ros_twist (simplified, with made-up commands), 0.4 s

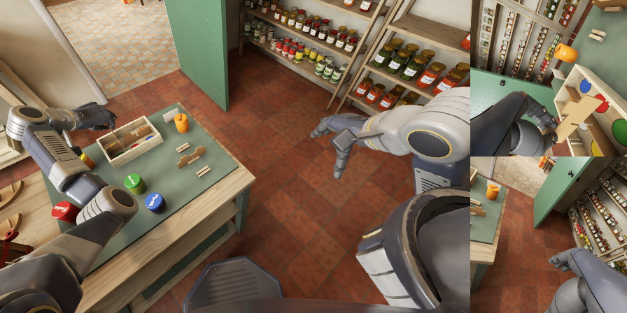R 329 -274 1049, 0 0 -100, 100 0 0, 96, tips 15 -12 123, 21 106 124, 4 106 125, -13 107 122, -28 104 102. L 664 345 904, 47 15 -87, -50 86 -12, 0, tips 15 -40 124, 24 -52 126, 6 -54 125, -10 -42 56, -21 -40 54. Base. Camera 104 -13 1428, 55 -10 -83, -18 -98 0

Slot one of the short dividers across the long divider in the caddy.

right_twist: {linear: {x: 0.000, y: 0.000, z: 0.000}, angular: {x: 0.00, y: 0.00, z: 0.00}}
right_gripper: {position: 0.096}
right_thumb: {thumb_x: 0.000, thumb_y: 0.000, thumb_z: 0.000}
right_index: {index_x: 0.000, index_y: 0.000, index_z: 0.000}
right_middle: {middle_x: 0.000, middle_y: 0.000, middle_z: 0.000}
right_ring: {ring_x: 0.000, ring_y: 0.000, ring_z: 0.000}
right_little: {little_x: 0.000, little_y: 0.000, little_z: 0.000}
left_twist: {linear: {x: 0.002, y: -0.002, z: -0.011}, angular: {x: 0.00, y: 0.00, z: 0.00}}
left_gripper: {position: 0.000}
left_thumb: {thumb_x: 0.000, thumb_y: 0.000, thumb_z: 0.000}
left_index: {index_x: 0.000, index_y: 0.000, index_z: 0.000}
left_middle: {middle_x: 0.000, middle_y: 0.000, middle_z: 0.000}
left_ring: {ring_x: 0.000, ring_y: 0.000, ring_z: 0.000}
left_little: {little_x: 0.000, little_y: 0.000, little_z: 0.000}
cmd_vel: {linear: {x: 0.000, y: 0.000}, angular: {z: 0.000}}
